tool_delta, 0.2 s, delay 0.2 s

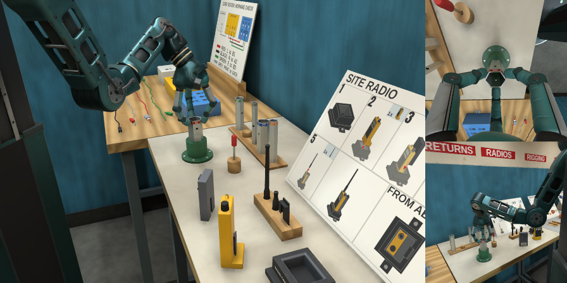R -70 362 951, 2 100 -1, -97 2 26, 36, tips 0 -28 152, 22 13 152, -22 13 152. Base. Camera 482, -2 42 91, 100 5 0

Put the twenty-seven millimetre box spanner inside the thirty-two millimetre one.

R500500499500500500507t500498500i504502500m496503500 B500500500
